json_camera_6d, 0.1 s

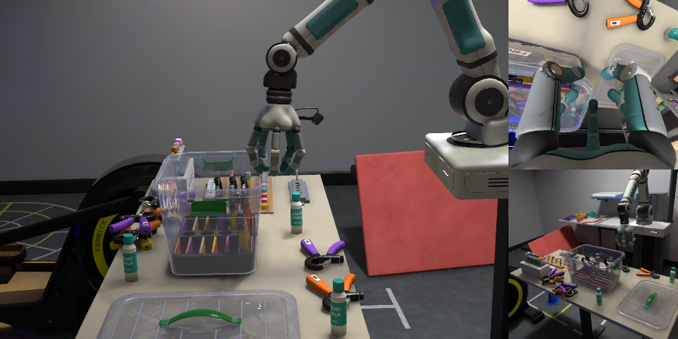R 47 -4 1737, -6 99 14, -63 7 -78, 52, tips 0 -34 147, 32 -10 147, 20 28 147, -20 27 147, -33 -11 146. Base. Camera 718, -3 -97 -26
{"arm": {"position": [0.047, -0.004, 1.737], "rotation": [0.778, 0.131, -0.614, -0.626, 0.072, -0.777], "gripper": 0.052, "thumb": [0.000, -0.034, 0.147], "index": [0.032, -0.010, 0.147], "middle": [0.020, 0.028, 0.147], "ring": [-0.020, 0.027, 0.147], "little": [-0.033, -0.011, 0.146]}, "base": [0.000, 0.000, 0.000]}

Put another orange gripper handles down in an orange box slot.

{"arm": {"position": [0.080, 0.024, 1.691], "rotation": [0.870, 0.084, -0.485, -0.491, 0.077, -0.868], "gripper": 0.052, "thumb": [0.000, -0.034, 0.147], "index": [0.033, -0.011, 0.146], "middle": [0.020, 0.028, 0.147], "ring": [-0.020, 0.027, 0.147], "little": [-0.033, -0.011, 0.147]}, "base": [0.000, 0.000, 0.000]}
